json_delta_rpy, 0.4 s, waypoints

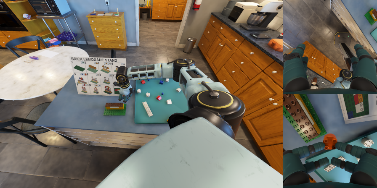R 471 -235 85, -1 0 -100, 39 -92 0, 20, tips 19 -17 109, 19 19 109, -19 10 104, -19 -10 105. L 355 353 565, 0 0 -100, 0 -100 0, 112, tips 19 66 131, 19 -66 131, -19 -66 131, -19 66 131. Base. Head -41 52. Camera 109 -49 646, 46 -40 -79, -66 -75 0

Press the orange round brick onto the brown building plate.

{"right": {"position": {"x": 24.3, "y": 80.9, "z": -7.8}, "rotation": {"roll": 0.3, "pitch": -0.2, "yaw": 24.8}, "grip": 0.04, "thumb": {"thumb_x": 0.0, "thumb_y": 6.2, "thumb_z": -3.9}, "index": {"index_x": 0.0, "index_y": -8.7, "index_z": -5.4}, "middle": {"middle_x": 0.0, "middle_y": -0.1, "middle_z": -0.8}, "ring": {"ring_x": 0.0, "ring_y": 0.2, "ring_z": -0.2}}, "left": {"position": {"x": 0.1, "y": 1.1, "z": -0.4}, "rotation": {"roll": -0.1, "pitch": 0.1, "yaw": 0.0}}, "base": {"forward": -0.1, "left": 0.0, "turn_left": 0.0}, "head": {"pan": 0.2, "tilt": 0.0}}
